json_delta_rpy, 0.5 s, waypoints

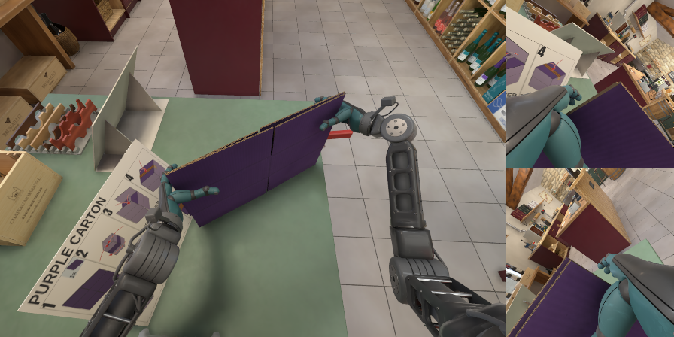R 592 -408 268, 47 85 -22, 81 -52 -29, 96, tips 15 -36 106, 21 130 107, 4 131 108, -13 131 104. L 542 -23 258, 40 -89 -22, -84 -45 31, 96, tips 15 36 106, 21 -130 107, 4 -130 108, -13 -131 104. Base. Head -25 58. Camera 222 -29 754, 48 -22 -85, -42 -91 0

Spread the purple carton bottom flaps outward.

{"right": {"position": {"x": -1.4, "y": 13.6, "z": -1.6}, "thumb": {"thumb_x": -0.1, "thumb_y": -0.2, "thumb_z": -0.2}, "index": {"index_x": -0.1, "index_y": 0.2, "index_z": 0.3}, "middle": {"middle_x": 0.1, "middle_y": 0.2, "middle_z": -0.1}, "ring": {"ring_x": 0.1, "ring_y": -0.3, "ring_z": 0.6}}, "left": {"position": {"x": 1.4, "y": -9.3, "z": -0.3}, "rotation": {"roll": 0.2, "pitch": 0.5, "yaw": 0.5}, "thumb": {"thumb_x": -0.9, "thumb_y": 0.6, "thumb_z": 0.3}, "index": {"index_x": -0.1, "index_y": -0.2, "index_z": -0.1}, "middle": {"middle_x": 0.1, "middle_y": 0.3, "middle_z": 0.0}, "ring": {"ring_x": 0.1, "ring_y": 0.4, "ring_z": 0.7}}}
